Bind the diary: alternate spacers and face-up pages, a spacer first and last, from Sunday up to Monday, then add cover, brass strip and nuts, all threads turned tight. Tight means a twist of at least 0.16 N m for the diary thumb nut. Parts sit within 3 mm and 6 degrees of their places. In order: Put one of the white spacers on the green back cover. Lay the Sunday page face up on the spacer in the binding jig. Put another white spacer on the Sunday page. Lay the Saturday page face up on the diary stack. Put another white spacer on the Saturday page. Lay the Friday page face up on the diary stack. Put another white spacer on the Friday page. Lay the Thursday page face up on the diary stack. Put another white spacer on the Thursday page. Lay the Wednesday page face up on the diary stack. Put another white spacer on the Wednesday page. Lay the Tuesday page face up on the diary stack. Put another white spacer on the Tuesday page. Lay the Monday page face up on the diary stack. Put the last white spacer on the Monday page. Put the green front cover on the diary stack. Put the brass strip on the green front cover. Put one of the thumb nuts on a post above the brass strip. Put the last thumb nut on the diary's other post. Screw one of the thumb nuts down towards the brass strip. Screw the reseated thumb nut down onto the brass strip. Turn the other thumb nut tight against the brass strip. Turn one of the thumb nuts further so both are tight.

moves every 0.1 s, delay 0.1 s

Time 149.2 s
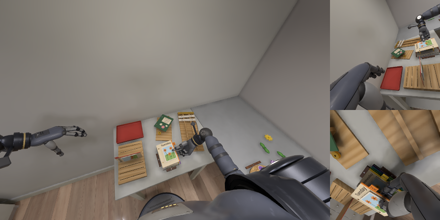C547 R516671322406513469513599504001t515539624i523554626m506554625r490543556l478542551e581630258 L393622309523597508436521426096t515512623i521394624m504394625r487393622l472396602e366568212

hold
hold
R501502500501501500500
R501504501501501499500
R501506500
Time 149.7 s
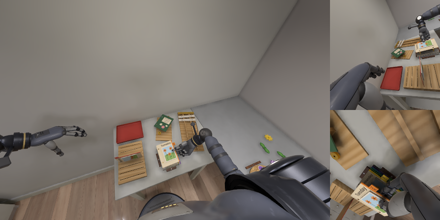C547 R516672322406513470513599504001t515539624i523554626m506554625r490543556l478542551e580630257 L393622309523597508436521426096t515512623i521394624m504394625r487393622l472396602e366568212

R500505500
R500503500
hold
hold
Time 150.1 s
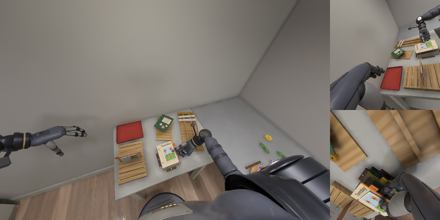C547 R516674322406514470514599504001t515539624i523554626m506554625r490543556l478542551e580630257 L393622309523597508436521426096t515512623i521394624m504394625r487393622l472396602e366568212

R500502500501500497500t501515494i498491496
R500504500502500494500t501510497i499494498m500495498
R499502500503500490500t500504499i500498499m500498499
R499499499504500487500t500499500i500501500m500501500
